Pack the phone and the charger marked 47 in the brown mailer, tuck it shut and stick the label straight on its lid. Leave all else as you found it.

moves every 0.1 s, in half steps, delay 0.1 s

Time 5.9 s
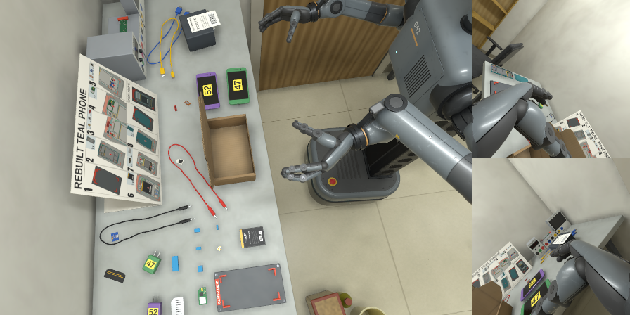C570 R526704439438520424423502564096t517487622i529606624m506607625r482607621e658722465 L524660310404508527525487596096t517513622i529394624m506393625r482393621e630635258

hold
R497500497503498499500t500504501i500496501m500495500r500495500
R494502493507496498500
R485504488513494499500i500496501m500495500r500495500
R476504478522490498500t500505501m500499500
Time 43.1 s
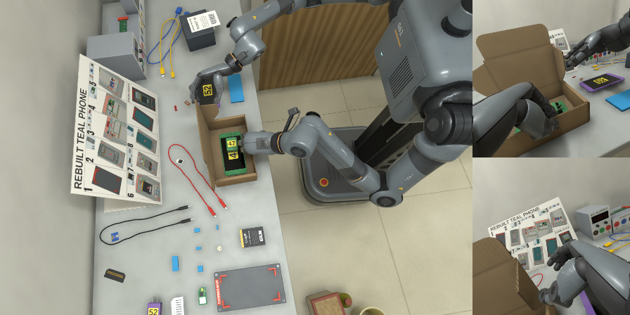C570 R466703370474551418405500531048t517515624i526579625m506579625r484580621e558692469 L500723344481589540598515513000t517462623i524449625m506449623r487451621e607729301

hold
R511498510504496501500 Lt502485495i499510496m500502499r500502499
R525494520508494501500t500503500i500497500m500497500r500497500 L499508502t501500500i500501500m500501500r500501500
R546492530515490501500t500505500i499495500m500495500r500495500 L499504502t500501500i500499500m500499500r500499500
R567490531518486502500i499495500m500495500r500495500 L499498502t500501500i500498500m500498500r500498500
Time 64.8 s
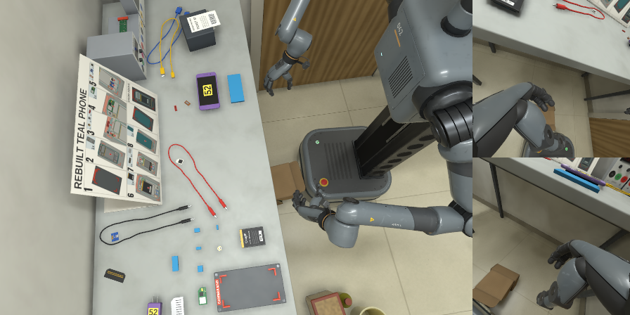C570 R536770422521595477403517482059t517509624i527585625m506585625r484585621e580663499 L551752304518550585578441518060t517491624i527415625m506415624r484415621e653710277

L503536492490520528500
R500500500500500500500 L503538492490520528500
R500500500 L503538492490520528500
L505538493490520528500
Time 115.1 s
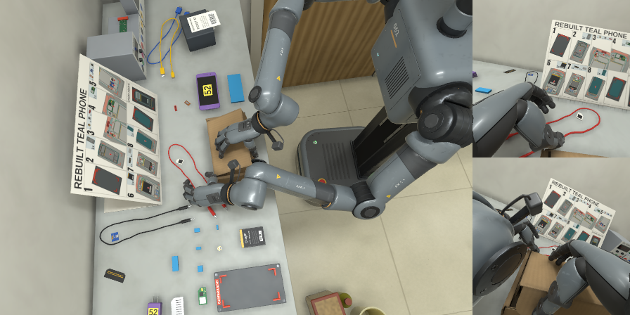C570 R492713328492597477400493507091t516488622i528595626m506597625r483600620e538648423 L460724309465571562587500549050t517487623i526421625m506421624r485421621e585717290

R519516507499502491500t501503501i501506499m500504500r500501501 Lt500501500
R517518506498502493500t501498500i501508499m500508500r500502501
R514518503i501507499m500508500r500502500
R509516503500502496500i500504499m500506500r500502500 Lt500500501
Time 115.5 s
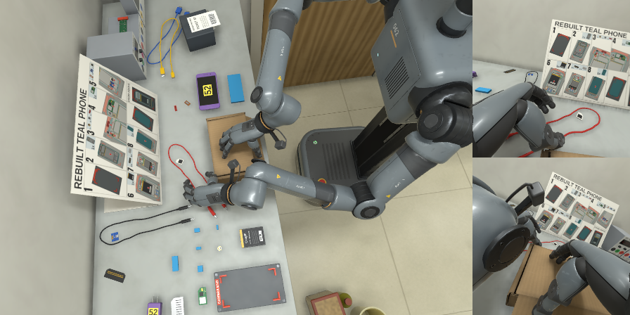C570 R495715329495597476400496508096t517490623i529603625m506603625r482605620e538649424 L460724309465571562587500549050t517488623i526421625m506421624r485421621e585717291

R508516503m500504500r500500501 Lt500499501
hold
hold
Rm500499501r500495502 Lt500499499
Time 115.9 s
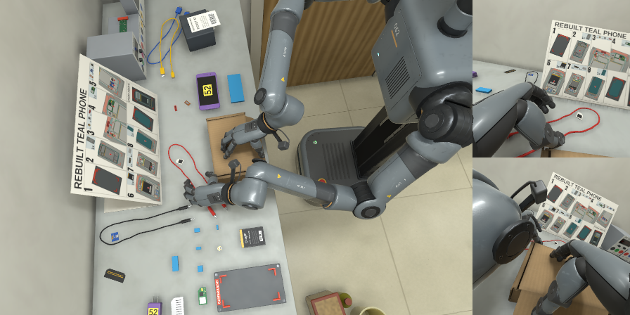C570 R496715328494597477400496508096t517489622i529603624m506608624r482609620e538649424 L460724309465571562587500549049t517486624i526421625m506421624r485421621e585717291

Rm500498501r501494502 Lt500499499
Rr501493502
Rm500497501
R499514504r501492502
hold
Rm500497501r501492502
Rr501491502 L496502500
hold
R500514504m500497501r501491503
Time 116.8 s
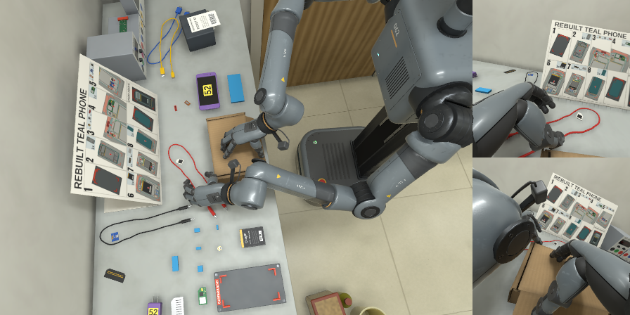C570 R496715329494597477400495507096t517489622i529603624m506606625r482607620e538649424 L460724309465571562587500549048t517486623i526421625m506421624r485421621e585717291

Rr501490503
Rm500497500
R505514504497502497500t500498499i500503499m500499500r501492503 L500502500
R512514507499500502500 L505502498500498500500
R521514508500498511500 L505500498500496500500
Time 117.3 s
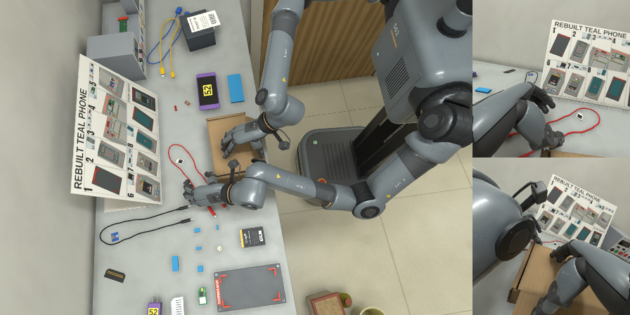C570 R497716329491597477401492506096t517488622i529605624m506606625r482608621e538648424 L460724309465571561587500550048t517486623i526421625m506421624r485421621e585718291

R527512508501498522500t500499500m500500501r501491502 L504498500500496500500
R530514507500500528500m500501500 L504500500
R525520503500500530500
R520522499502500530500m500501499r500497501
